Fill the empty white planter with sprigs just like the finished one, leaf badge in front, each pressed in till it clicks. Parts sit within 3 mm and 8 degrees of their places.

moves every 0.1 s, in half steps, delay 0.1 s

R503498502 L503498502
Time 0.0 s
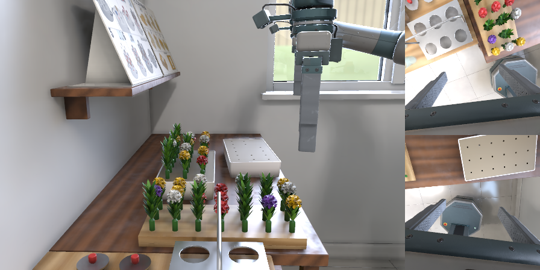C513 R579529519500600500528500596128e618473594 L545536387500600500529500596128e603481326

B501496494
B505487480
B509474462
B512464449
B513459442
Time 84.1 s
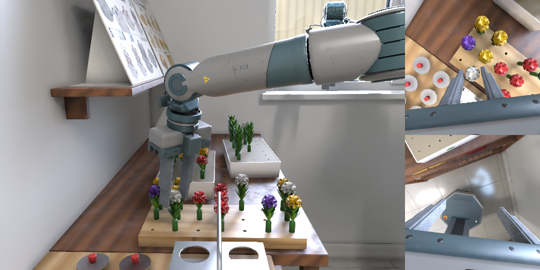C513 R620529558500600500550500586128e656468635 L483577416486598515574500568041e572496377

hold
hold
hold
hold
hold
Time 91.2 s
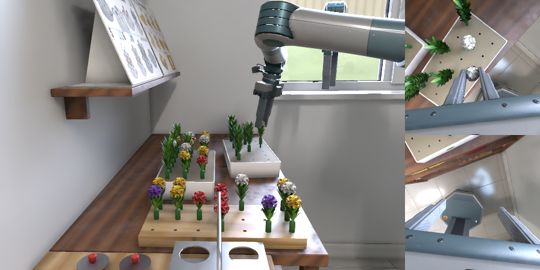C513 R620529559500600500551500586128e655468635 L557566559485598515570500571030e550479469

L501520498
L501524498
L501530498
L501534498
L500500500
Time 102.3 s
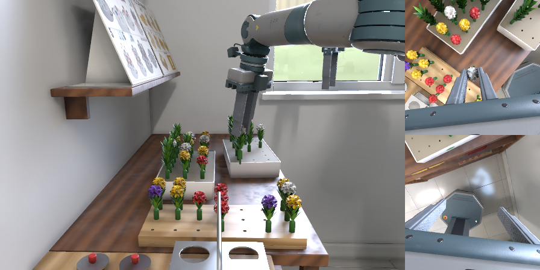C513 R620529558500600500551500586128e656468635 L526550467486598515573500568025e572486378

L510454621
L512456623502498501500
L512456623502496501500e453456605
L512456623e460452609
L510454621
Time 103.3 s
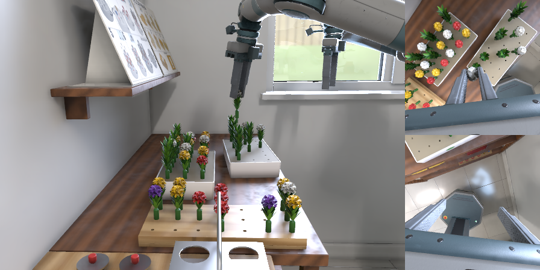C513 R620529558500600500551500586128e655468635 L529531522486598514571500571025e553467426

L512488623e495486622
L509528606e494510607
L507566585
L503598550
L502614521
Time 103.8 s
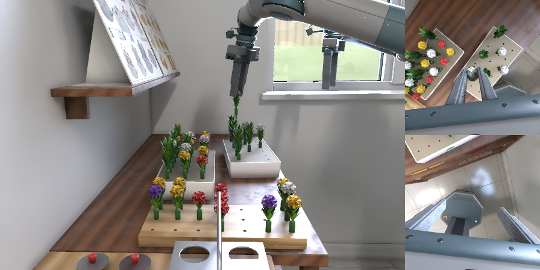C513 R620529559500600500551500586128e655468635 L531536546486598514570500571025e552465450

L503614502e485560511
L504602498e487556508
L504580498e491542509
L503558500
L501532498
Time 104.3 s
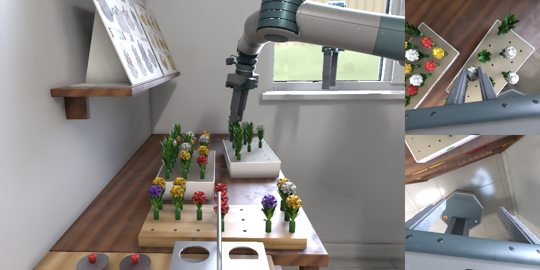C513 R620529558500600500550500586128e655468635 L531559547485598514570500571027e548477454

hold
L501502498
hold
L503498500
hold
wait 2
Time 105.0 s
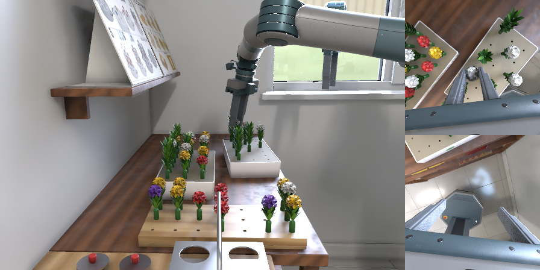C513 R620529558500600500551500586128e655468635 L531562547485598514571500571030e548479454

L502498497
hold
L502498497500498500490
hold
hold
hold
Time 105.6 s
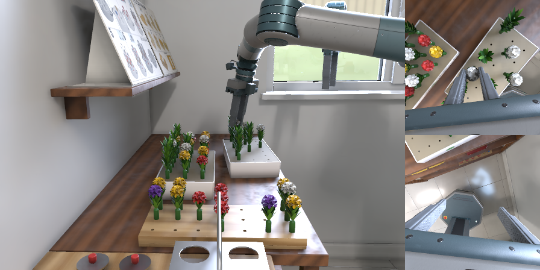C513 R620529558500600500551500586128e655468635 L531562547485598514570500572030e548479453

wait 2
L503500500
L503506500
L501510498
L501512498
L501512498
L501512498
L503512500
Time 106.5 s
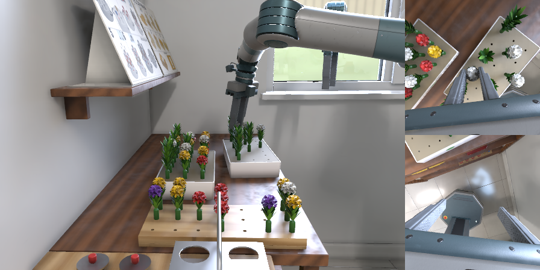C513 R620529558500600500551500586128e655468635 L531564546485598514570500571030e548480454

L503512500
L503512500
L503512500
L503512500
L503512500
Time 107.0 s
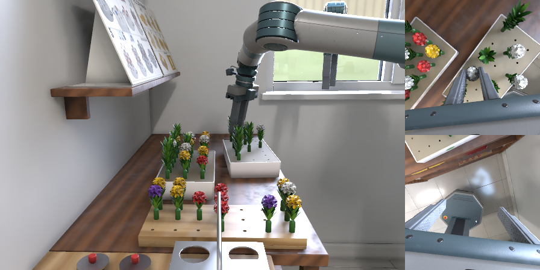C513 R620529558500600500551500586128e655468635 L531568546485598514570500572030e548482454

L503512500
L501512498
L501510498
L501516498
L501520498
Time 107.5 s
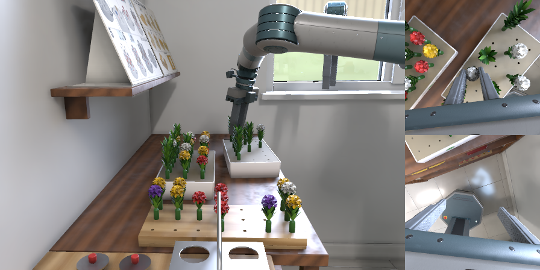C513 R620529558500600500550500586128e655468635 L531570547485598515570500571030e547484454

L501526498
L503528500
L503534500
L500500500
L501500498
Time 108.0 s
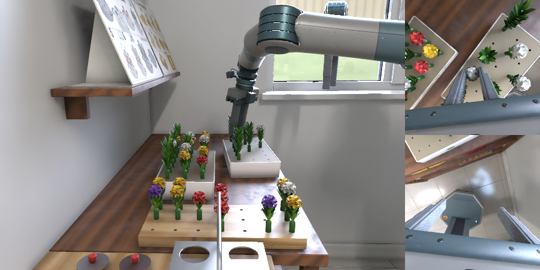C513 R620529558500600500550500586128e655468635 L531570547484598515570500572030e547484454

hold
hold
hold
hold
L503498500500500500511
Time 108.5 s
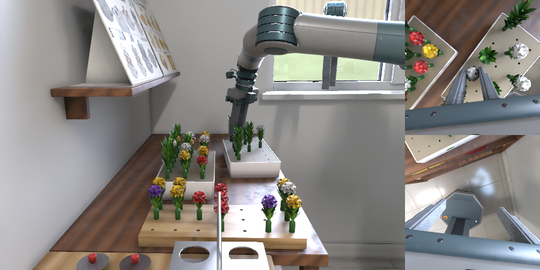C513 R620529558500600500551500586128e656468635 L531570547485598515570500572030e547484454

L503496500
L503494500
L504488498
L504470498
L502448497
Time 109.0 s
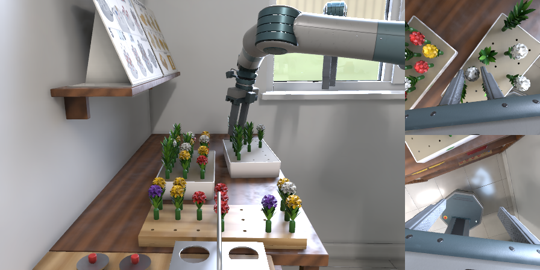C513 R620529558500600500551500586128e655468635 L531569547485598515570500572041e547484454

L501422491
L504406478e508448479
L511408448
L515424415498502499500
L520454388
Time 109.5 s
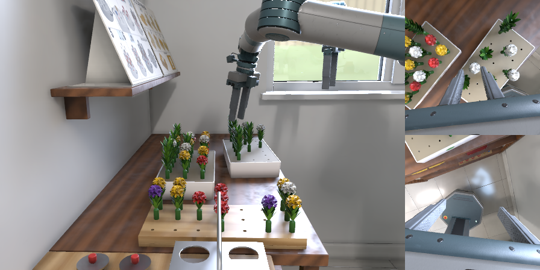C513 R620529559500600500550500586128e655468635 L531554543485598515570500572041e549475449

L519478375
L521500369500502500500
L521510369e522516375
L522516368e529518375
L523516370498502499500
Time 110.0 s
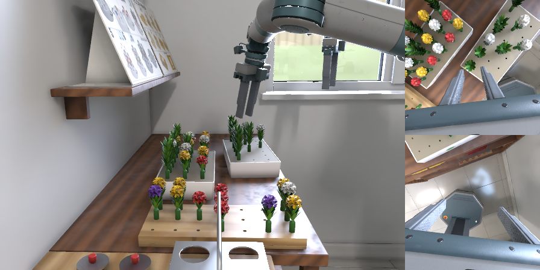C513 R620529558500600500551500586128e656468635 L535549516485598515571500570041e552474421

L523516370
L523516370498502499500
L523516370498502499500
L523516370
L523514370498502499500
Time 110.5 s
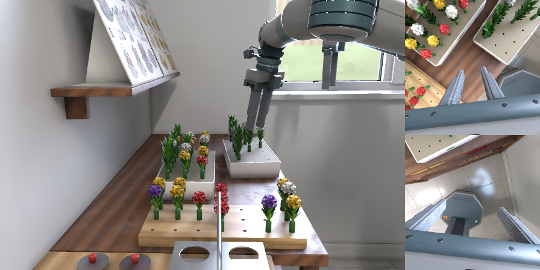C513 R620529558500600500551500586128e655468635 L540553487485598516572500569041e562481393

L523514370498502499500
L523514370
L523516370497502500500
L522516372499502502500
L522516372
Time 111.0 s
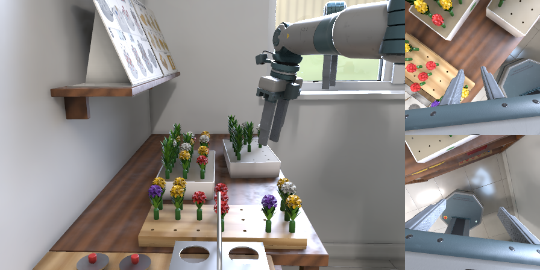C513 R620529558500600500551500586128e656468635 L544556458486598515573500568041e582492367

L522516372500502500500
L521522377498502499500e608556437
L518540401e589550453
L512554432
L509544464
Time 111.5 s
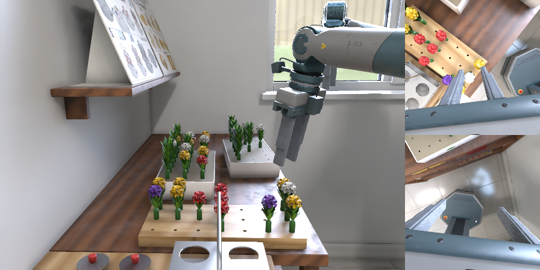C513 R620529558500600500551500586128e656468635 L548562430486598516574500567041e607505350

L505522486
L502504497
hold
hold
L503522500
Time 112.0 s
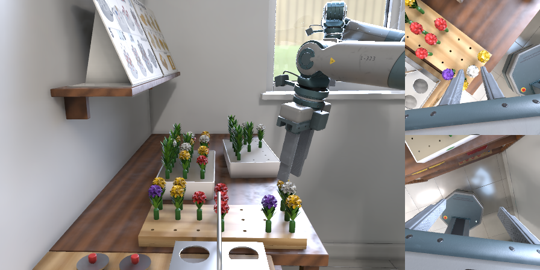C513 R620529558500600500551500586128e656468635 L549568426486598515574500567041e611507349

L502546501
L502554501
L502542501
L503522500
hold
